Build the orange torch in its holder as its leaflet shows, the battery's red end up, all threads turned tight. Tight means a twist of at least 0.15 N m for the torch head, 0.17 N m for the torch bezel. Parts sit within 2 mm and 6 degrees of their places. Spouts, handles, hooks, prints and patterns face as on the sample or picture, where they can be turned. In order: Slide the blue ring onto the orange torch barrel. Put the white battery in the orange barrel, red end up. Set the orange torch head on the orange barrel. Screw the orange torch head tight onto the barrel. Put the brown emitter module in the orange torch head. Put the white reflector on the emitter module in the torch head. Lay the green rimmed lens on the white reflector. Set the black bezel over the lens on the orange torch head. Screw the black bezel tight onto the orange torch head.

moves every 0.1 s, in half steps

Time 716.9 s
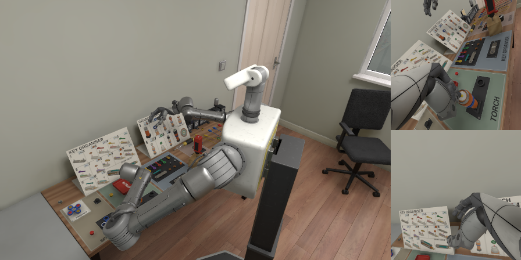C532 R446710600441564451436500577052t513517634i526585635m507585635r489543571e580699601 L436757507500600500513500401000t522453587i519450634m506453580r489457572e450697395

L502506499
L502506496
Li499498501
L502494499
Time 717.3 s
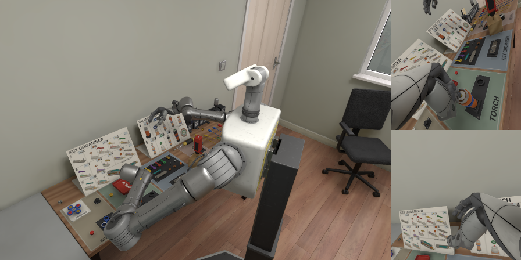C532 R446710600441564451436500577052t513517634i526585635m507585635r489543571e580699601 L436758507500600500513500401000t522453587i519450634m506453580r489457572e450697395

L502488499
L502486499
L500486497
L500486497
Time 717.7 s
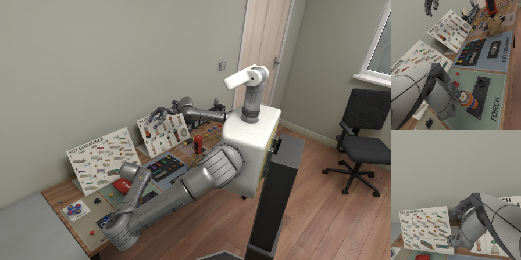C532 R446710600441564451436500577052t513517634i526585635m507585635r489543571e580699601 L436756507500600500513500401000t522452587i519449634m506453580r489457572e449696395

L502486499
L502486499
L502486499
L500486497
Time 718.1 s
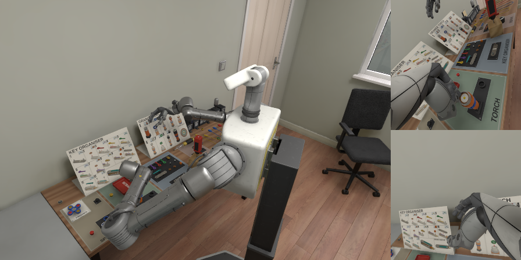C532 R446710600441564451436500577052t513517634i526585635m507585635r489543571e580699601 L436753507500600500513500401000t522452587i519449634m506453580r489457572e449695394

L500486497
L500488497
L502488499
L503486498
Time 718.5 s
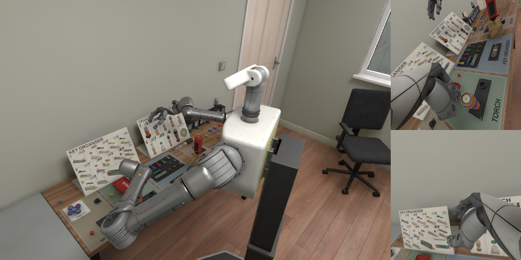C532 R446710600441564451436500577052t513517634i526585635m507585635r489543571e580699601 L436750507500600500513500401000t522452587i519449634m506453580r489457572e448694394

L503486498
L500488497
L500488497
L503486498
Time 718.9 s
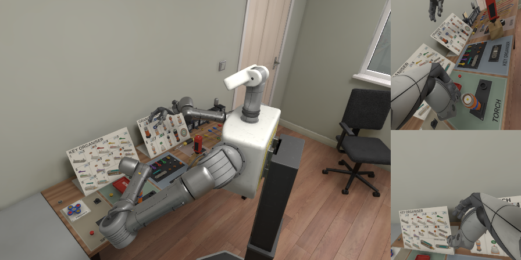C532 R446710600441564451436500577052t513517634i526585635m507585635r489543571e580699601 L436748507500600500513500401000t522452587i519449634m506453580r489457572e447693394

L503486498
L502486499
L502486499
L500486497
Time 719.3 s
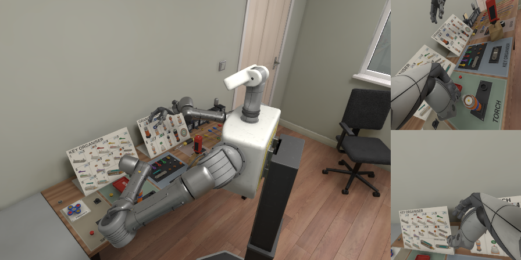C532 R446710600441564451436500577052t513517634i526585635m507585635r489543571e580699601 L436745507500600500513500401000t522452587i519449634m506453580r489457572e447692394

L500490497
hold
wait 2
Lt500500502i500497501
Lt498501519i498482504
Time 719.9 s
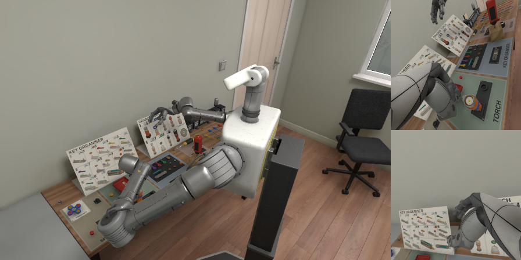C532 R446710600441564451436500577052t513517634i526585635m507585635r489543571e580699601 L436745507500600500513500401000t522452589i518446635m506453580r489457572e446691394

Lt493519541i497461504
Lt489543543i498450500
Lt489553525i500459496
hold
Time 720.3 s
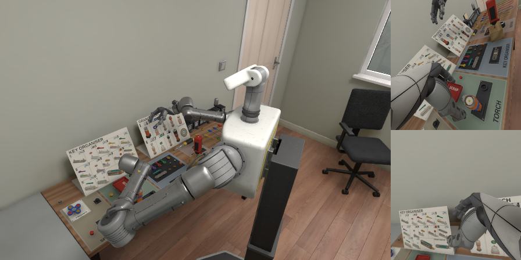C532 R446710600441564451436500577052t513517634i526585635m507585635r489543571e580699601 L436745507500600500513500401060t510499635i516393636m507453580r489457572e446691394

Lt497518498
Lt499506498
hold
L502496499500502497500t501496501i500503501
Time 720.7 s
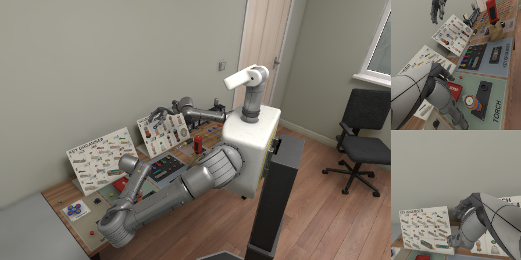C532 R446710600441564451436500577052t513517634i526585635m507585635r489543571e580699601 L436745507500600500513500401073t509510633i517390635m507453580r489457572e446691394

L500492500502506493500t501492501i499507501
L495498504502510486500t502490501i500510501
L492514506501512482500i500510499
L488534514500518477500i500509499
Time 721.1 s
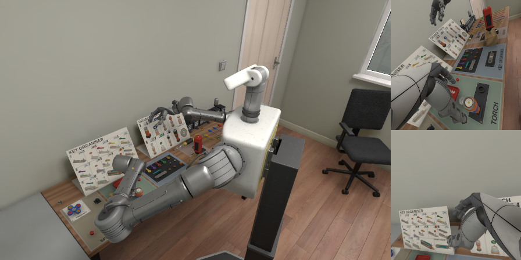C532 R446710600441564451436500577052t513517634i526585635m507585635r489543571e580699601 L435745508509600500507500400056t510499635i516401636m507453580r489457572e444688395

L486554521502522473500t501497499i500509496
L481564528500532474500t501494499i500509493
L480570533498546481500t502491496i500509490
L483566534501554494500t502490493i500509492
